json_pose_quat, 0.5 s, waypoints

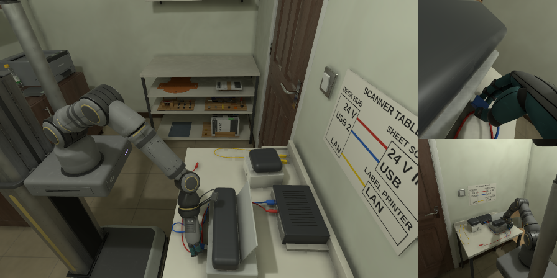R 511 -240 816, 12 7 -99, -4 -100 -8, 12, tips 13 28 104, 20 53 105, 6 53 105. Base. Camera 573 -597 1494, -5 81 -59, 100 4 -2
{"arm": {"position": [0.511, -0.240, 0.816], "rotation": [0.039, -0.997, 0.023, -0.061], "gripper": 0.012, "thumb": [0.013, 0.028, 0.104], "index": [0.020, 0.053, 0.105], "middle": [0.006, 0.053, 0.105]}, "base": [0.000, 0.000, 0.000]}

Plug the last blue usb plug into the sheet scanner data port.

{"arm": {"position": [0.518, -0.240, 0.817], "rotation": [0.035, -0.998, 0.015, -0.059], "gripper": 0.000, "thumb": [0.015, 0.046, 0.098], "index": [0.018, 0.042, 0.102], "middle": [0.005, 0.044, 0.101]}, "base": [-0.001, 0.000, 0.000]}
